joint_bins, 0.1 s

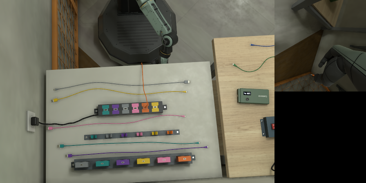R joints -31 -9 89 -40 -60 -17, 463 51 546, 21 -77 -60, 72 54 -44, 15, tips 19 32 149, 21 80 150, 8 53 90, -13 49 80. Torso joints 543. Base. Camera 914 -53 2269, -20 1 -98, 5 100 0

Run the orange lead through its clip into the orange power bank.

136 127 126 130 138 120 33 128 128 128 128 128 128 128 128 128 128 128 128 128 128 128 128
